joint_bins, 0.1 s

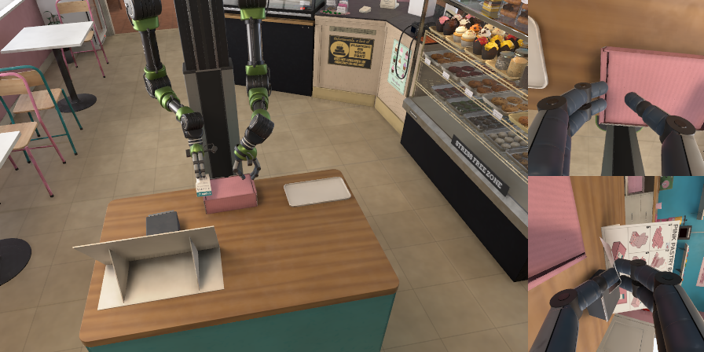R joints -25 -12 102 -12 -64 25, 531 -85 160, 93 4 -38, 38 2 93, 0, tips 0 -4 144, 12 6 146, -12 8 146. L joints -6 11 84 39 -89 98, 538 105 134, 1 1 -100, 1 -100 -1, 20, tips 0 19 146, 12 -18 147, -12 -18 147. Torso joints 781. Base. Camera 1808 10 1123, -78 10 -62, 16 99 -4

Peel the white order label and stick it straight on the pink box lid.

115 132 123 123 124 142 0 128 127 129 128 128 128 128 128 128 128 128 128 128 128 128 40 128 128 128 128 128 128 128 128 128 128 128 128 128
